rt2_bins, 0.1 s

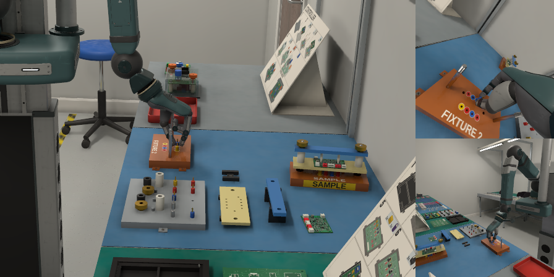R 115 453 41, 1 6 -100, 16 99 6, 0, tips 16 36 124, 16 57 126, 7 45 63. Base. Camera 1737 320 679, -93 12 -36, 11 99 4

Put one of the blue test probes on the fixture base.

0 128 128 130 128 128 128 241 128 126 128 128 131 128 128 128 129 128 128 128
